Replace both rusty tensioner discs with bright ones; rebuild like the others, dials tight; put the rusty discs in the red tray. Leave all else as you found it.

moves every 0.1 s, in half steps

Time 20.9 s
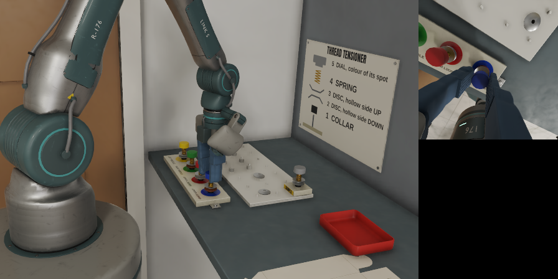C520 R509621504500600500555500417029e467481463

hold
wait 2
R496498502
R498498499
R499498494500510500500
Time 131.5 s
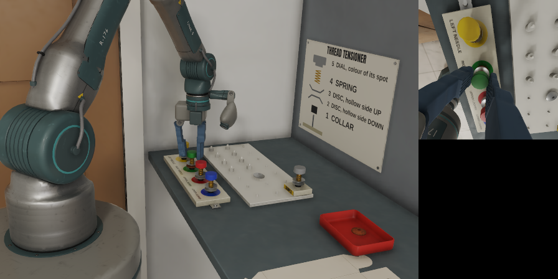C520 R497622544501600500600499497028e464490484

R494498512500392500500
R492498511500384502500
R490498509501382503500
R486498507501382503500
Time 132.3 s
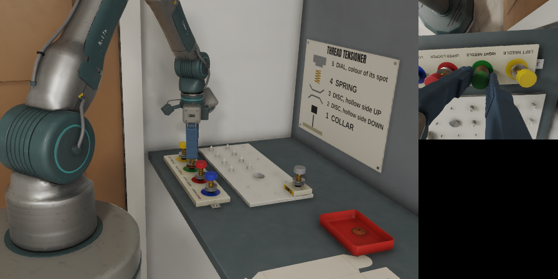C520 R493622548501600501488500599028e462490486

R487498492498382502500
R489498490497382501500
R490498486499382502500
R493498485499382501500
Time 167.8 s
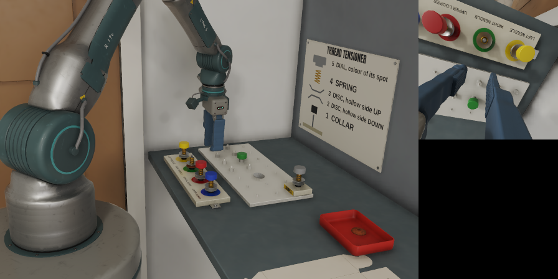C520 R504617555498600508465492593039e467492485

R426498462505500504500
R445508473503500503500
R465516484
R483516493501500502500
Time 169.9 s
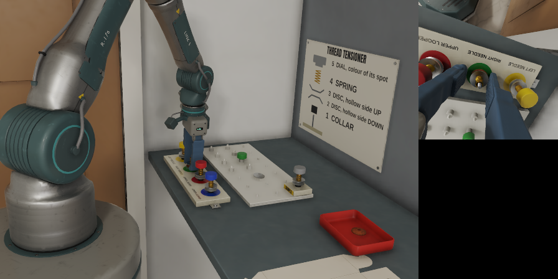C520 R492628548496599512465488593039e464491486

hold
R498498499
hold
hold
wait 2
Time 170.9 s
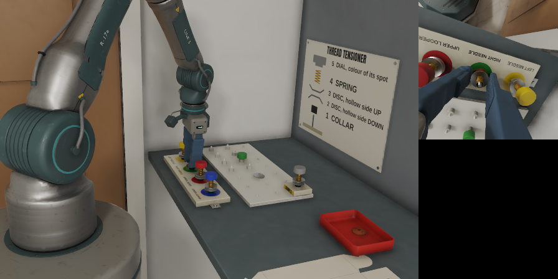C520 R492627548496599512465488593030e464491485

R498474499
R499470498
R499470498
R498472499
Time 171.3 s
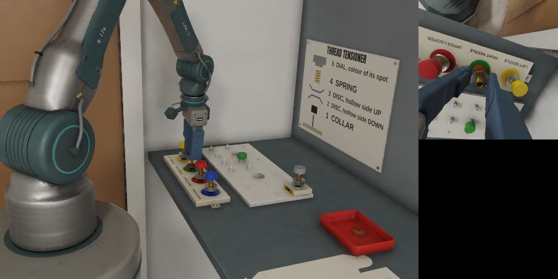C520 R492621548496599512465487593030e462488482

R498478499
R499484498
hold
hold
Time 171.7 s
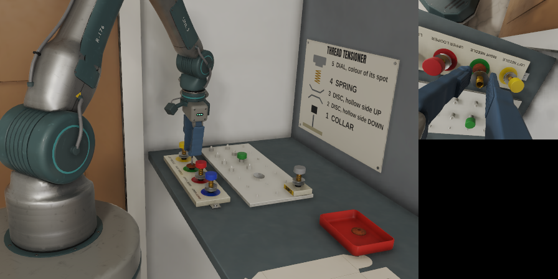C520 R492618548496599512465488593030e462487480

R498496499
hold
hold
R504494501
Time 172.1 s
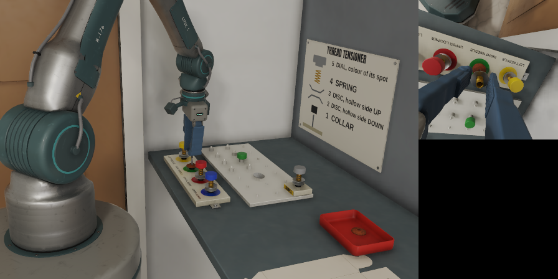C520 R492618548496599512465488593030e461487480

R511490505
R527488514
R545492525
R558504531502500501500
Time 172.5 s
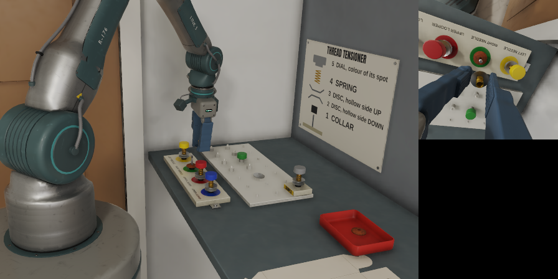C520 R499617552496599512465488593030e464489482

R563516534
R561522534
R557526532
R545530525502500499500
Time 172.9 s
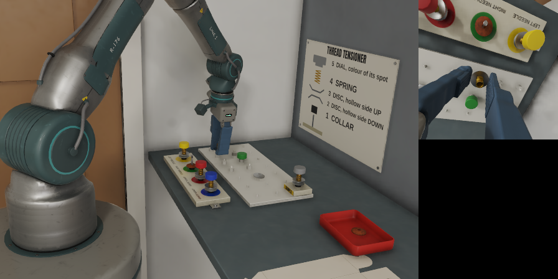C520 R512622559495599512465487593030e473497489

R533530517
R516522509
R504512501
R499504498
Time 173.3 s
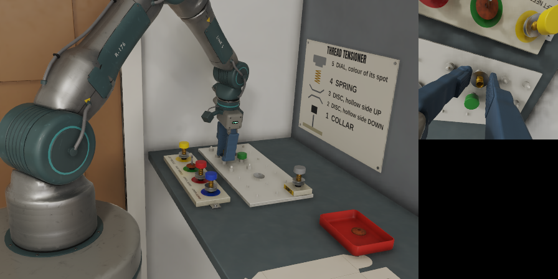C520 R516627561495599513465486593030e476502492

hold
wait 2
R496500499
R496504499
R498508499
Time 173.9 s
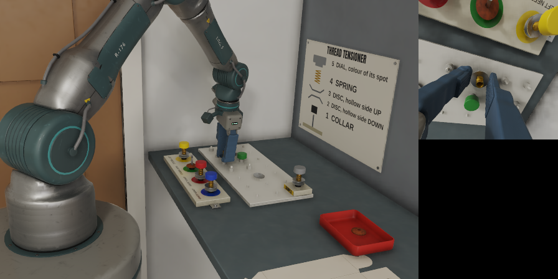C520 R516628561496599513465486593030e477502492

R499508498
hold
hold
hold
R498500499
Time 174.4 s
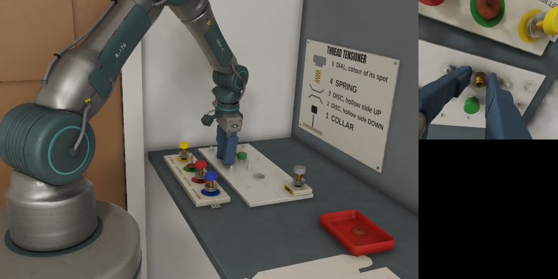C520 R516629561496599513465486593030e477503492

R498502499500500500510
R498502499
R499498498500500500505
hold
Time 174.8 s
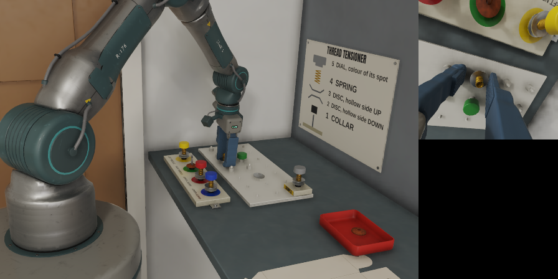C520 R516630561495599513465486593041e477503493

hold
R498498499
hold
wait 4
R498496501
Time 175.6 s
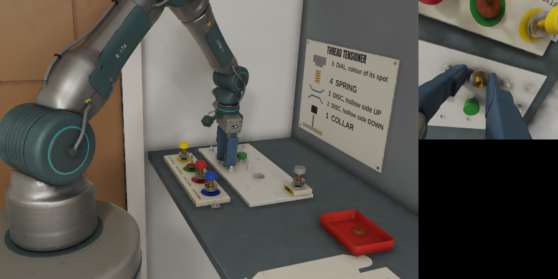C520 R516630561495599513465486593039e477503493

R495496505
R495490505
R498478501
R498460499
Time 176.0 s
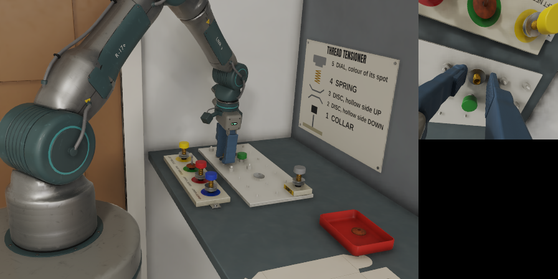C520 R515627562495599513465486593039e477503493

R495448497
R482446489
R466454480
R442468468
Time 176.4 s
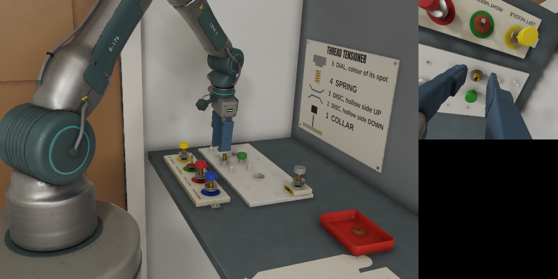C520 R511617559496599513465486593039e472496488

R426482460498500499500
R421494456
R427500457
R444510468
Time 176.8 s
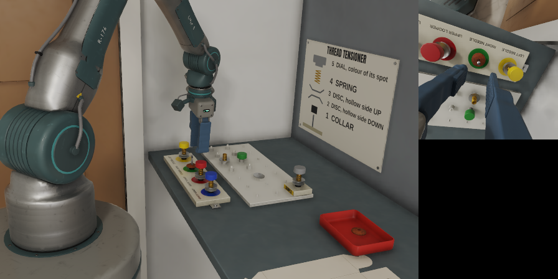C520 R495617550496599513465487593039e463488481

R464516480498500499500
R482518489
R493512496
hold
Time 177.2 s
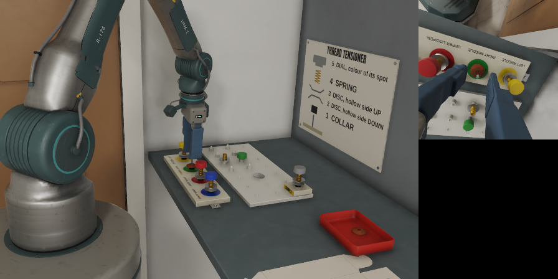C520 R491620549496599512465488593039e462488482

R501500498
hold
hold
R498502499
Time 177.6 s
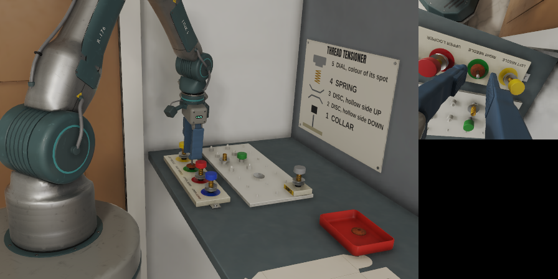C520 R492620549496599512465488593039e462488482

R498508499499502502500
R498520499
R501528498500500500500
R501530498
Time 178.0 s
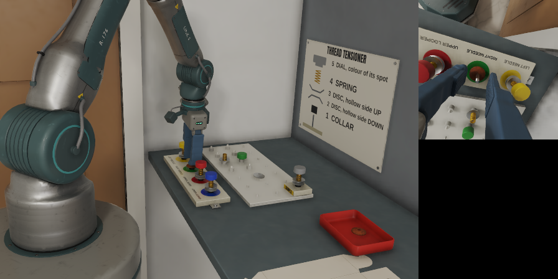C520 R492626549496599511466488593039e463490484

R499528498
R498522499
R498514499
R499504496
